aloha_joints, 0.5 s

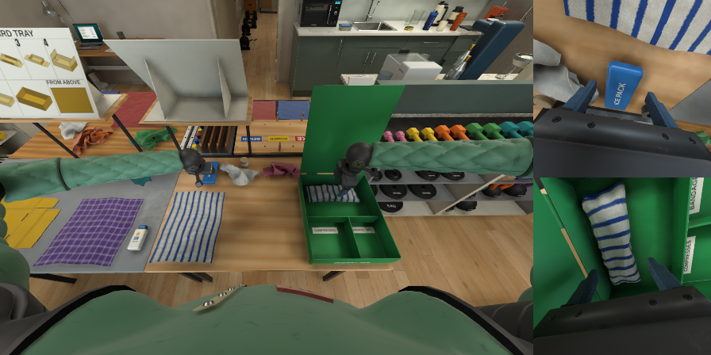R joints 87 65 -115 126 65 -66 -22, 587 -313 129, 12 0 -99, -99 0 -12, 85. L joints 65 60 -96 115 45 -62 68, 698 304 61, 37 0 -93, 0 100 1, 86. Torso joints 832. Base. Head 0 52. Camera 138 0 764, 61 0 -79, 0 -100 0
[1.140, 1.042, -1.667, 2.003, 0.779, -1.079, 1.187, 0.78, 1.524, 1.130, -2.016, 2.206, 1.126, -1.146, -0.385, 0.78, 0.832, 0.000, 0.000, 0.000, 0.002, 0.906]

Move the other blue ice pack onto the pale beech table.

[1.122, 0.998, -1.673, 1.920, 0.773, -1.039, 1.172, 0.78, 1.550, 1.058, -1.995, 2.296, 1.210, -1.236, -0.267, 0.78, 0.832, 0.000, 0.000, 0.000, 0.000, 0.905]
